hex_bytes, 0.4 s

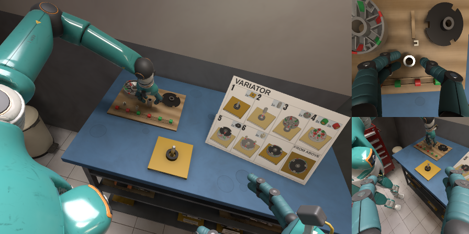R 155 357 111, -57 50 65, 77 5 63, 126, tips 0 -75 146, 12 74 147, -12 74 147. L -30 630 641, 11 94 31, 95 -1 -31, 36, tips 0 27 145, 12 -26 146, -12 -26 146. Base. Camera 687, 10 75 66, 99 -14 0

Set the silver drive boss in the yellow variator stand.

8008008008008008000008008008008008008008008008007E880283B800800800D2E8007AE80080084C7FF80084C7FF800800800
